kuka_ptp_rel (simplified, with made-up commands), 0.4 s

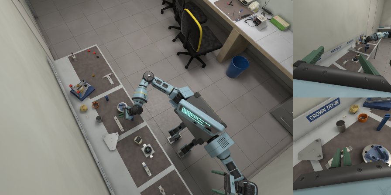R joints 147 65 -117 115 -132 75 86, 597 -420 961, 65 -38 -65, -50 -87 1, 8. L joints 33 73 64 118 -51 70 -26, 346 386 1273, 67 -74 -7, -71 -62 -33, 110. Torso joints 343. Base. Camera 779 183 2513, -28 -36 -89, -84 54 4

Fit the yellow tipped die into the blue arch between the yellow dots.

R: PTP_REL {A1 1.85, A2 13.77, A3 0.62, A4 3.87, A5 3.21, A6 -13.71, A7 -22.42}
R: GRIP(5.5)
